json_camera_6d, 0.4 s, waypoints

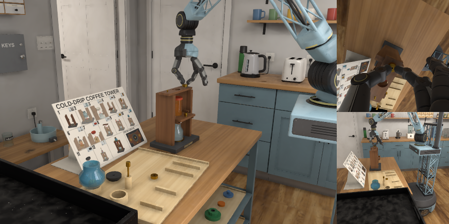R 84 -155 1462, -1 97 26, 98 6 -19, 5, tips 0 -15 174, 30 95 176, 0 14 177, -30 96 176. Camera 1358, 1 -96 -28
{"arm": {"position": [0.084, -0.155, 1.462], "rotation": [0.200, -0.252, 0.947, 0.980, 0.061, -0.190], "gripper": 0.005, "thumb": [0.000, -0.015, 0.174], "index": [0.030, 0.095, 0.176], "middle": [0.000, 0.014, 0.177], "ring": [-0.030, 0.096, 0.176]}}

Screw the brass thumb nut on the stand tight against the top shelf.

{"arm": {"position": [0.082, -0.153, 1.462], "rotation": [0.314, -0.243, 0.918, 0.950, 0.089, -0.301], "gripper": 0.000, "thumb": [0.000, 0.003, 0.165], "index": [0.030, 0.096, 0.176], "middle": [0.000, -0.020, 0.158], "ring": [-0.030, 0.096, 0.175]}}
